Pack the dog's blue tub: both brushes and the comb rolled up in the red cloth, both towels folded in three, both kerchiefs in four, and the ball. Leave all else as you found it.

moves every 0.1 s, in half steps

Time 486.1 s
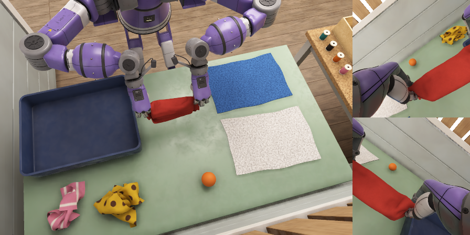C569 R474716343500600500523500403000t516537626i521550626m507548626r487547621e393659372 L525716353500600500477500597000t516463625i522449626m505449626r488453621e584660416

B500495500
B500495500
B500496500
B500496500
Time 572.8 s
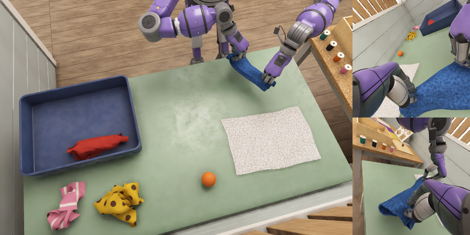C569 R574725417500600500583500444005t519537624i522557627m503556625r488549622e480691426 L604725385499600500559501581002t513469624i521451625m504452626r487452622e670684458

R481482486500468500500 L514482524502468499500
R483482485500468500500 L511482524500468500500
R484482484500470500500r500499500 L510482522500470500500
R485482486500470500500 L511484524502470499500
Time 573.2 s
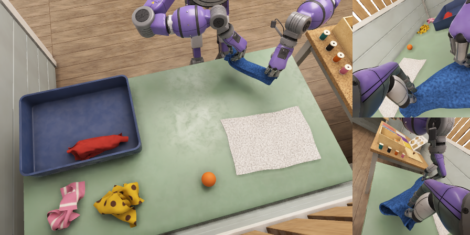C569 R570721414500600500594500465004t519537624i520557627m503555625r488549622e474686428 L606721391499600500538501592002t512468624i521451625m504452626r487452622e673682461

R487482485500468500500 L510482525502468499500
R486484483501468502500 L508484526500468500500
R488484482501470502500e499484496 L505484525500470500500
R490482482500468500500t500533484 L505482525502470499500
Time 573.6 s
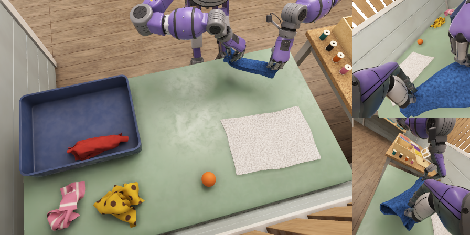C569 R567717410500600500599500488003t520538624i519558627m503555625r488548622e473683428 L608717396499600500515501599001t511468624i521452625m504452626r487452622e675680462

R493482483500468500500 L503482527502468499500
R493482483500470500500 L501482526500470500500
R495482482500470500500i500474489 L499482527500470500500e492486488
R497482481500468500500t499533484r500499500 L499482527502468499500
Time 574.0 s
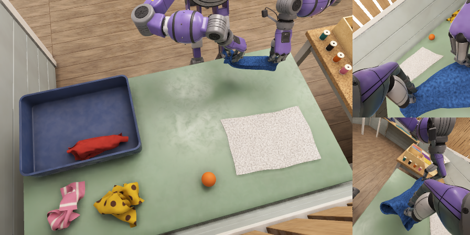C569 R566713406500600500599500512003t521538624i519558627m503554625r488548622e476682426 L609713402499600499492501600001t510468624i521452625m504452626r487452622e674678461

R498484482500468500500 L499482527502468499500
R499484481500470500500t498533483m501490495 L497484528502470499500
R499482481501470502500 L495484528502470499500e484476480
R500482483499472503500 L495484525502472499500e484464480
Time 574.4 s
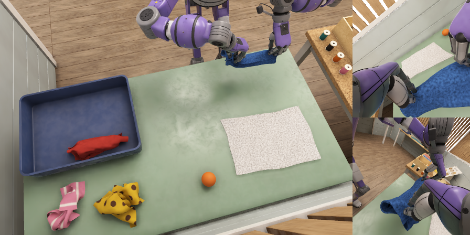C569 R566709402500600500594500535002t522539624i520558627m503553624r488547622e481682422 L608710408500600500468500595001t510468624i521453625m504451626r487452622e671675457

R499490488498482501500m502491496 L497490517500482500500e489474488
L500496507
L501498502502500499500
Ri499473488
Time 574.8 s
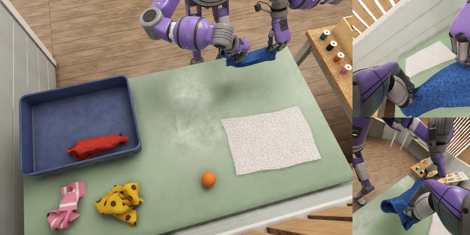C569 R566708401500600500590500543002t523539624i520558627m504553625r488547622e484681421 L608708410500600500461500592001t509468624i521453625m504451626r487452622e669672456

hold
Rt497533483
R500500500
hold
hold
hold
L500500500
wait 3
B500499500
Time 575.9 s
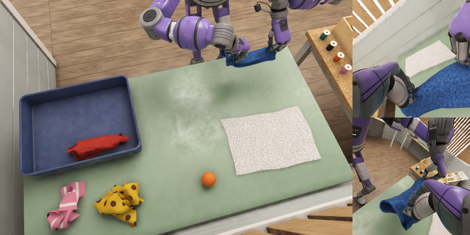C569 R566708401500600500591500542002t524539624i522558627m504553625r488547622e484681421 L608708410500600500461500592001t509468624i521453625m504451626r487452622e669672455

B500498500
B500496500
B500493500
B500491500
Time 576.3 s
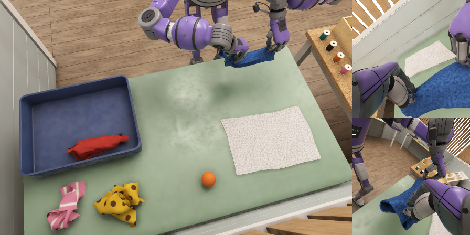C569 R564708400500600500591500542002t524539624i522558627m504553625r488547622e482681420 L606708410500600500461500592001t509468624i521453625m504451626r487452622e668672455

B500489500
B500487500
B500484500
B500483499
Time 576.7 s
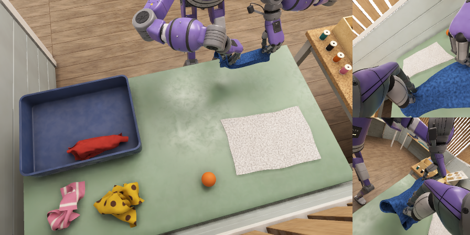C569 R558708399500600500591500542002t524539624i522558627m504553625r488547622e477681419 L600708408500600500461500592001t509468624i521453625m504451626r487452622e662672454

B500481499
B500479500
B500477500
B500476500
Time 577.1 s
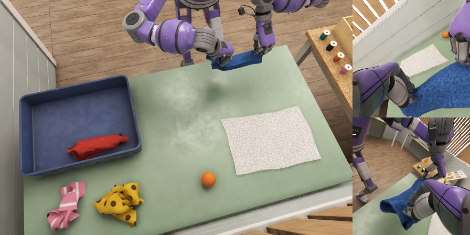C569 R548708396500600500591500542002t524539624i522558627m504553625r488547622e468681417 L590708406500600500461500592001t509468624i521453625m504451626r487452622e653672451

B500475500
B500472500
B500470499
B500470499
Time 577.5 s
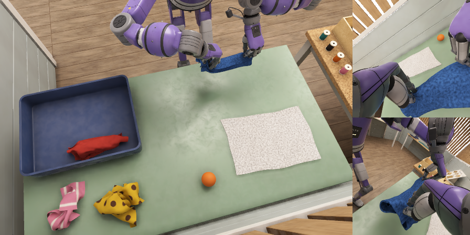C569 R536708394500600500591500542002t524539624i522558627m504553625r488547622e456681414 L578708403500600500461500592001t509468624i521453625m504451626r487452622e642672448

B500468499
B501467500
B501465500
B500465499
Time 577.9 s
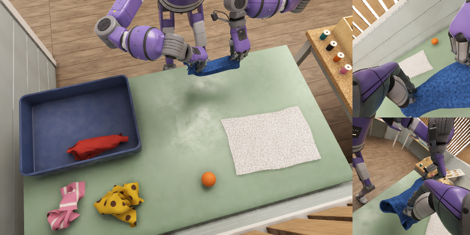C569 R522708390500600500591500542002t524539624i522558627m504553625r488547622e442681411 L564708399500600500461500592001t509468624i521453625m504451626r487452622e628672445

B500463499
B500462500
B500461500
B500461499
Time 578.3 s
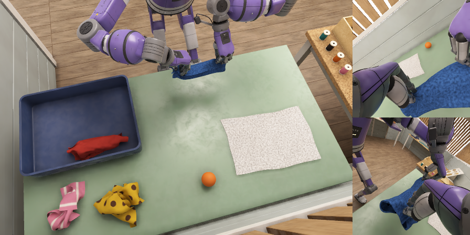C569 R505708386500600500591500542002t524539624i522558627m504553625r488547622e426681407 L547708395500600500462500592001t509468624i521453625m504451626r487452622e612672441

B500461499
B500461500
B500460500
B500460499
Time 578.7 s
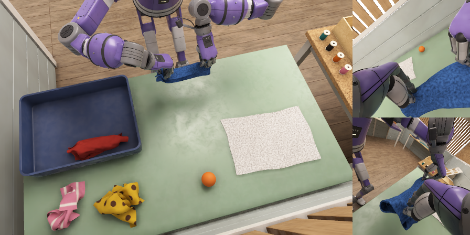C569 R488708382500600500591500542002t524539624i522558627m504553625r488547622e409681403 L530708391500600500462500592001t509468624i521453625m504451626r487452622e595672437

B500459499
B500460499
B500460500
B500460500
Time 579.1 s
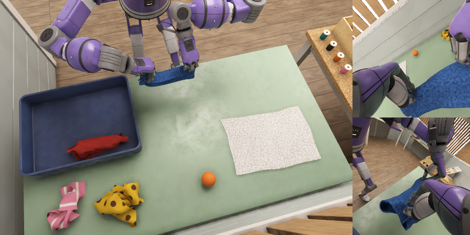C569 R471708378500600500591500542002t524539624i522558627m504553625r488547622e391681399 L513708387500600500462500592001t509468624i521453625m504451626r487452622e577672432

B500460499
B500461499
B501461499
B501463500
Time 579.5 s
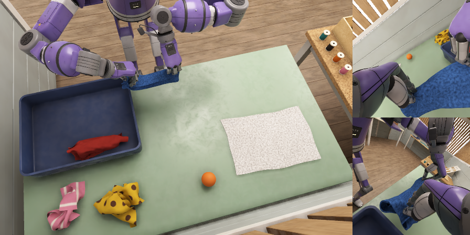C569 R454708374500600500591500541002t524539624i522558627m504553625r488547622e374681395 L496708383500600500462500593001t509468624i521453625m504451626r487452622e560672428

B500463500
B500464500
B500465499
B500466499
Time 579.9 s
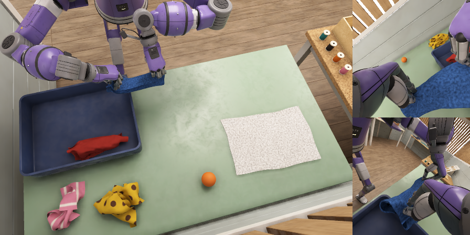C569 R438708370500600500591500541002t524539624i522558627m504553625r488547622e359681392 L480708379500600500462500593001t509468624i521453625m504451626r487452622e545672424

B500467499
B500469500
B500470500
B500471500
